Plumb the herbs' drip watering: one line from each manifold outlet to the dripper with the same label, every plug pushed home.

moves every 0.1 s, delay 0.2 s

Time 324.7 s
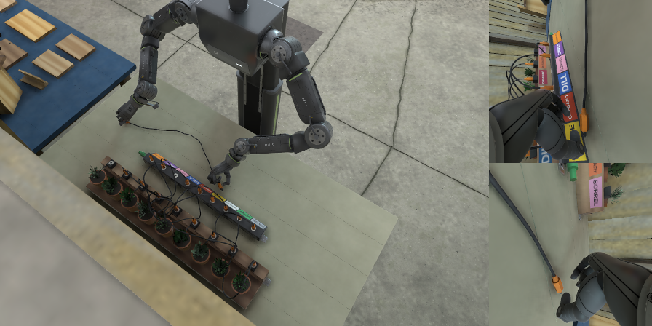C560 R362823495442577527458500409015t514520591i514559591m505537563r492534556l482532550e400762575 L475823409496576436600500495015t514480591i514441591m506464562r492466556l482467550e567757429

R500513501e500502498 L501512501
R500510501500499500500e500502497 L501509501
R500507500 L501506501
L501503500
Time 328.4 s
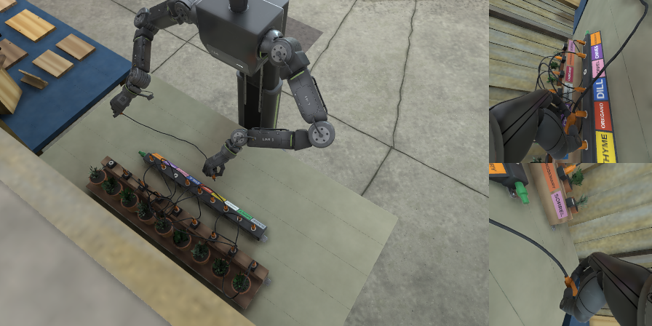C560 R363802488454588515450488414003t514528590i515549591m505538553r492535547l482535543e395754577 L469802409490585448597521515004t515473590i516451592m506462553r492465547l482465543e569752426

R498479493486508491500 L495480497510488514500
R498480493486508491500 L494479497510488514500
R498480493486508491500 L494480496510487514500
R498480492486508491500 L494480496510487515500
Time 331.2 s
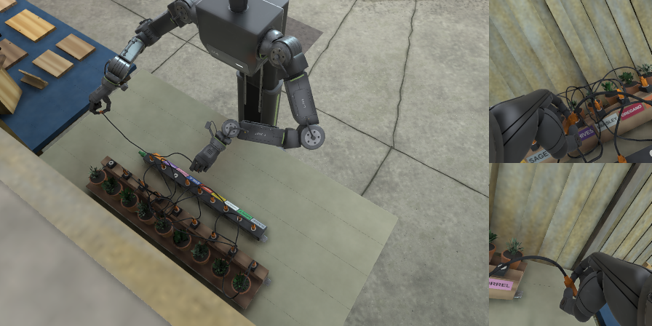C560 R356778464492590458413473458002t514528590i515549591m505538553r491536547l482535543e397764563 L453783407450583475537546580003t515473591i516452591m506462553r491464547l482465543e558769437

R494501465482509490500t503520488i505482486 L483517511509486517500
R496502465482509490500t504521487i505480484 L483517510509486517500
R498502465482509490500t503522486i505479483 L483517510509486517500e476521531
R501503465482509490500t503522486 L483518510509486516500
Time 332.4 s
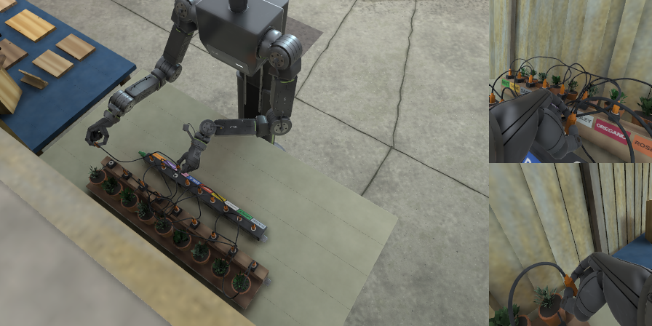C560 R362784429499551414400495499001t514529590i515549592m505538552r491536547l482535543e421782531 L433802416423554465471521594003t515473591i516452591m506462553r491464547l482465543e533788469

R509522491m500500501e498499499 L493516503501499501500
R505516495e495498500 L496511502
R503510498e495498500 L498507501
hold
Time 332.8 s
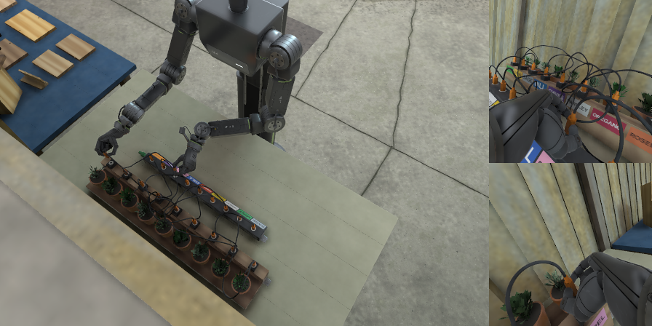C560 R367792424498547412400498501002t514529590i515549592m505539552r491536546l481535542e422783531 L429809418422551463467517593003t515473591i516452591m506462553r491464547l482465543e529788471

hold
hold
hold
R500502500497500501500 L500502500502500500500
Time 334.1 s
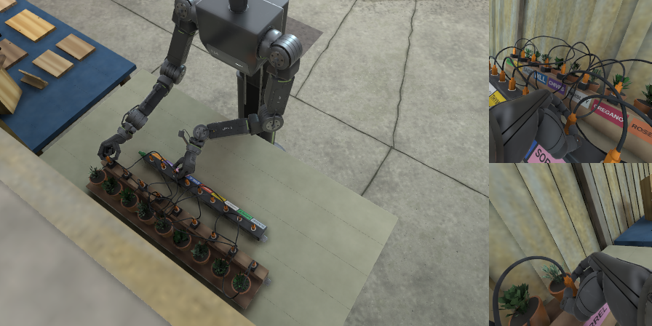C560 R367797423497542409400496502002t515529590i515549592m505538553r491536546l481535542e422783531 L429813418422553466467512594002t515472591i516452591m506462553r491464547l482465543e528788471

Rt501515492i503485489
Rt501517491i504483488
Rt501519489i504481486
Rt502521487i505480484
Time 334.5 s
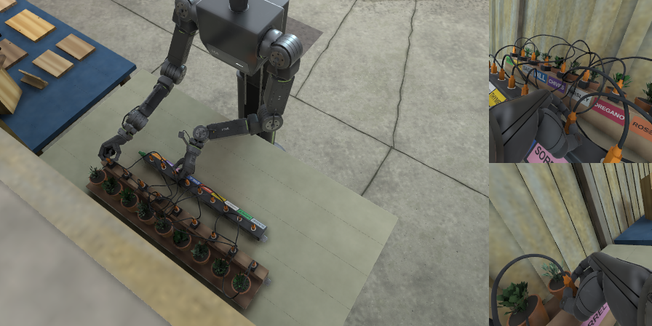C560 R367799423497542409400496501002t515529590i516549591m505538553r491536546l481535543e423783530 L428815418422553466467512594001t516471590i515452591m506462553r491464547l482465543e528788471

Rt502522486i505479483
hold
Rt502521487
hold
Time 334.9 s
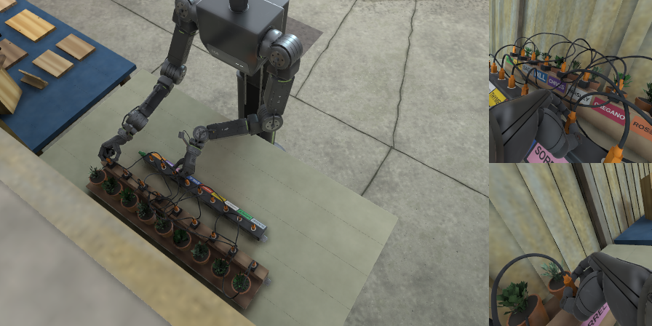C560 R367799423497542409400496501002t515529590i515549591m505538553r491536546l481535543e423783530 L428815417422553466467512594001t517471590i515452591m506462553r491464547l482465543e528788471

hold
R502502501502500501500 L501502502502500496500
R502503502503500501500 L501503503503500491500
R503505502504500502500 L501505503502500489500
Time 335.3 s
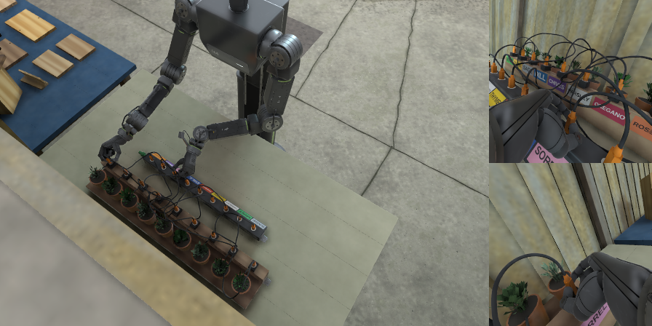C560 R367799423497542409400495501002t515529590i515549591m505538553r491536546l481535543e423783530 L428815417422553466467512594001t517471590i515452591m506462553r491464547l482465543e527788471

R503508502504500503500 L501507503501500489500
R502509501503500505500 L501509503499500490500
R502511501502500506500 L501511503498500492500
R502512501502500505500 L501512503497500493500
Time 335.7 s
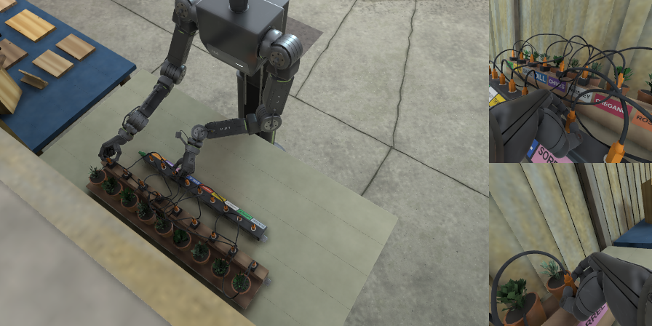C560 R367800423495545411400491501001t516530590i516549591m505538553r491536546l481535543e423783530 L429816418429563467469515594001t519470590i515451591m506462553r491464547l482465543e526787471

R502512501502500504500 L501512502497499494500
R501512501502500503500 L501511502498499495500
R501513501502500503500t501521486i505479484 L501512502498499495500
hold
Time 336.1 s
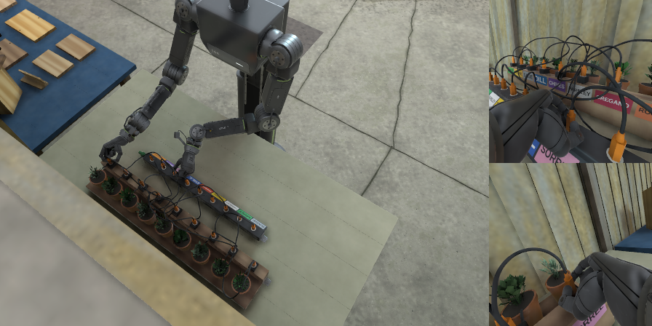C560 R367801423493546411401485500001t518530589i516549591m505538553r491536546l481535543e425783529 L429817418434566464470521593000t520470589i515451591m506462553r491464547l482465543e524787471

L501511501
hold
hold
R500507501501501499500 L501507500
R501504501t499515491i503482489 L501504500t499484491i504518489e502500497
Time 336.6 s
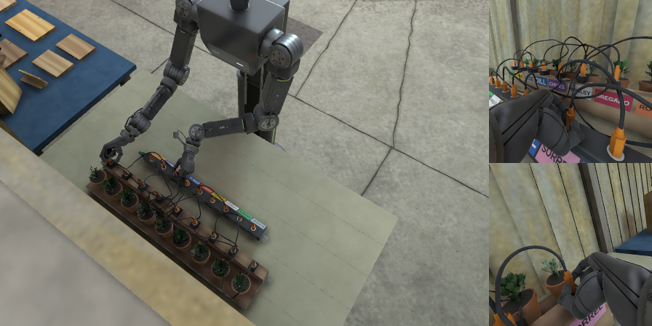C560 R367801423492546412402483500000t519531589i516550591m505538553r491536546l481535543e426783529 L429818418436567463470523593000t521469588i515451591m506462553r491464547l482465543e523787471

R501501501t499505497i501493497 L501501500t499494497i501507497
R501499501t500499500i500500501 L501499500t500501500i500500501
Rt500499500i499501500 Lt500501500i500499500
R501499501t500498500i499502500 Lt500502500i500498500
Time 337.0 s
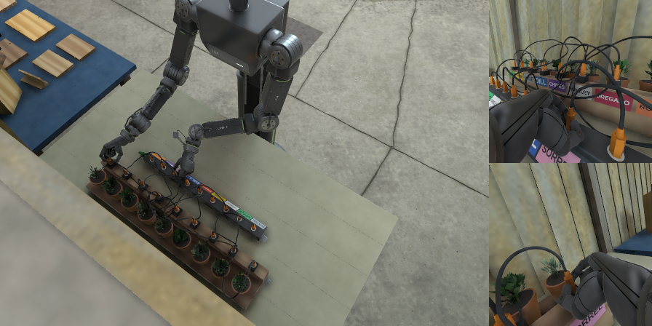C560 R367801424491547412401483501002t519530589i516550592m505538553r491536546l481535543e426784529 L429817418436568463470523593001t521470589i515450592m506462553r491464547l482465543e524787470

Rt500498500i500502499 L501499501t500502500
R501497502t500498500 L502497502t500502500i500498500
R501494504t498491501i500507499m500499503r500500501l500500501 L504492503t497509501i499492500m500501503r500501503l500501503
R501488506t496487502i498512500m500498506r500498505l501498504 L506486504t495513502i498487500m500500505
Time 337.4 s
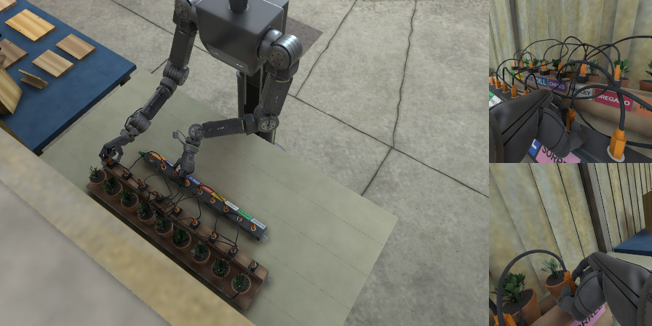C560 R367801424492547412401484501005t519528589i515553592m505538553r491536546l481535543e426784530 L429817418436568463470522593005t521472589i515448592m506462553r491464547l482465543e524787470

R501481508t495483503i498516500m500498506r500499504l501499503 L508475505t495517503i498484500m500500505r500502506l500502505
R502472509t496484507i498517507m500499506r500498506l501498504e487497512 L508465504t495516508i498481507m500500505r500500504
R502463510501500501500t498484511i499517513m500500504l500500502e482495514 L508452502499501499500t497516512i500476512m500500504r500500502l500500502
R504457511501499502500t499483512i500513512r500499504 L509444498498503497500t497516512m499500504r500500502l501500501
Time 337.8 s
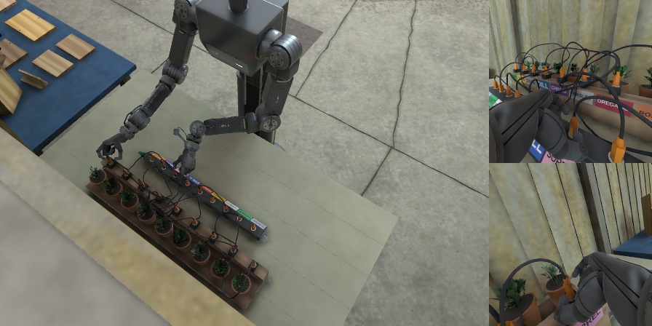C560 R367796426491547412401484501029t515511593i513569593m505536559r491535551l482534546e424784533 L431810419436568463470522593029t516489593i512431594m506463559r491466552l481467547e526788471

R505459515503497504500t500487508r500500502l500500501 L512445494495507493500t499513507i503494505l501500501e508498482
R507465519504494506500t499494503i500504501m500500501l500500501 L516451489493511489500t499506503l501501502e513496473
R507473523506493508500t499498500r500500501 L520459485491513486500t499503500i502505502r500500502l500500501e518494467
R507478525506493509500l501500501 L522464483490514485500i501504501l500500501e520493472
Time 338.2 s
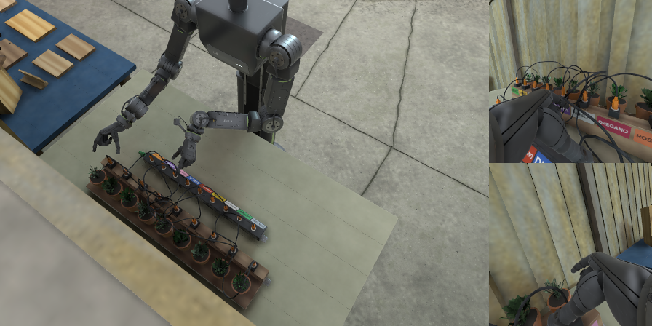C560 R368782431492549413402480498053t514494605i513583605m505536562r492534555l481533548e417781539 L435792418439571465478528594054t513506605i514417605m505463562r491466554l482467549e529787467

R508481526507493509500i500501500 L523469481489515484500i500503501e519495482
R508483527507493509500 L524472481489515484500i500502500e519496488
R508485528507493509500 L525475480490515484500i499498500e521494483
R508486528506493508500l500499501 L526476480490515484500i498494499e526488472
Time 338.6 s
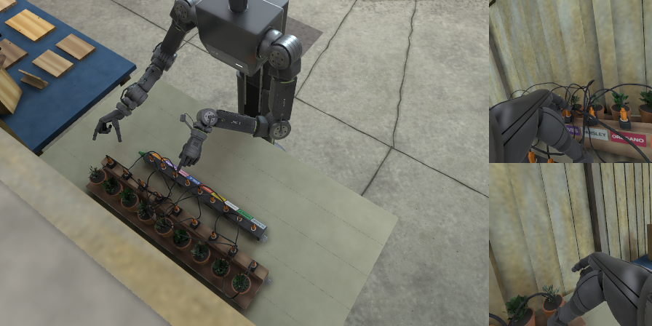C560 R371775439493555417405470488055t513494604i513586605m505536562r492534556l482533549e410778550 L442781412446577466500541591052t512507604i515421606m505463562r491466555l482467550e536785459

R508487528506493508500 L527477479490515484500e530482464
R509488528506493508500 L528479478490514484500i499496499e533478461
R508489527506494508500 L527481479491513486500
R508491525505495507500 L525483481493511488500
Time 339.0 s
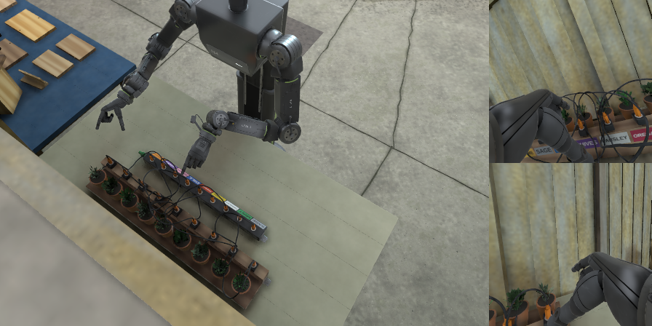C560 R373771449494561421410463478055t513494604i513586605m505536562r492534556l482532550e405771562 L451774404455582465524549584055t512507604i513415605m505463562r491466555l482467550e546780449

R506492521504496505500 L520486485494509491500
R505494516503497504500 L516490489496506494500
R503497510 L510494494
L505497497499501498500
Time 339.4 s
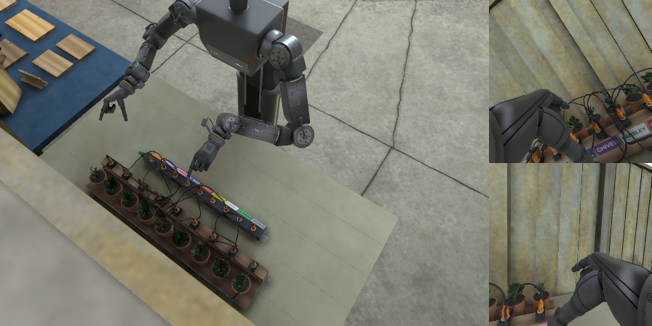C560 R375768457494565424414458471055t513494604i513585605m505536562r492534556l482532550e402766571 L458769399461585463540551576056t512507604i513415605m505463562r491466555l482467550e555773440

hold
hold
hold
hold
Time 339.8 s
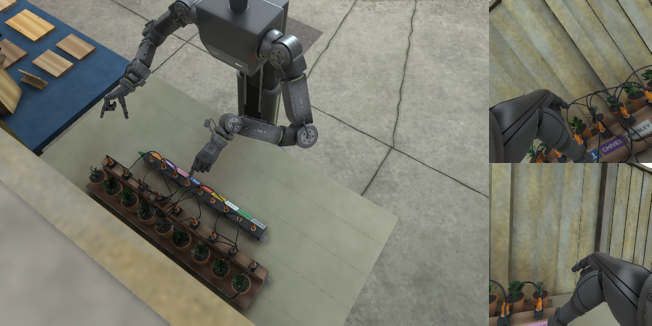C560 R375768458494565424414457471055t513494604i513586605m505536562r492534556l482532550e402765572 L460768398463585463541551575056t512507604i513415605m505463562r491466555l482467550e556772439

hold
hold
hold
hold
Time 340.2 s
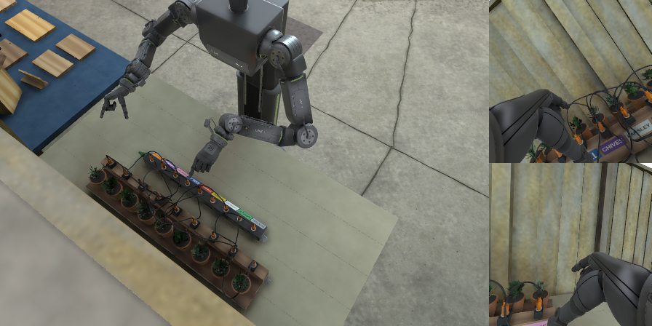C560 R375768458494565424414457471055t513494604i513585605m505536562r492534556l482532550e402765572 L460768398463585463541551575056t512507604i513415605m505463562r491466555l482467550e556772439

hold
hold
hold
hold
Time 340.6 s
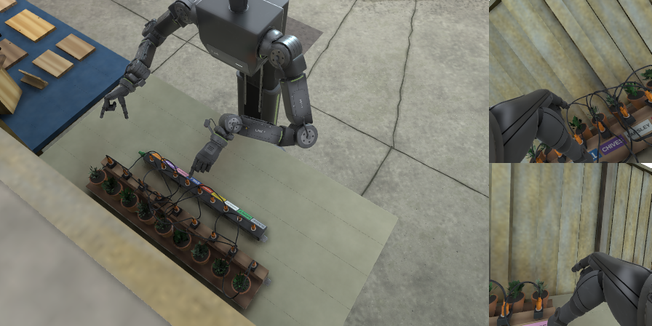C560 R375768458494565424414457471055t513494604i513585605m505536562r492534556l482532550e402765572 L460768398463585463541551575056t512507604i513415605m505463562r491466555l482467550e556772439

done
